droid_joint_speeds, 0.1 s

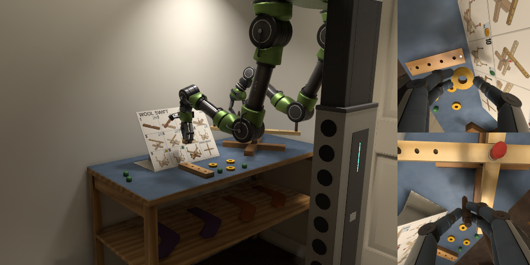R joints -3 17 107 22 -91 150, 583 -155 1006, -2 -1 -100, -77 -64 2, 5, tips 0 -10 146, 12 13 147, -12 13 147. L joints 6 7 108 18 -79 157, 556 229 939, -1 -4 -100, 94 -34 0, 34, tips 0 25 145, 12 -26 147, -12 -26 147. Torso joints 677. Base. Camera -791 1312 1351, 74 -64 -21, -65 -76 0

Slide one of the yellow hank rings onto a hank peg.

[0.18, 0.09, -0.01, 0.11, -0.08, -0.06, 1.00, 0.000, 0.000, 0.000, 0.000, 0.000, 0.000, 0.000, 0.000, 0.000, -0.14, -0.03, 0.15, 0.03, -0.14, -0.03, 0.84, 0.000, 0.000, 0.000, 0.000, 0.000, 0.000, 0.000, 0.000, 0.000, 0.000, 0.000, 0.000, 0.00]
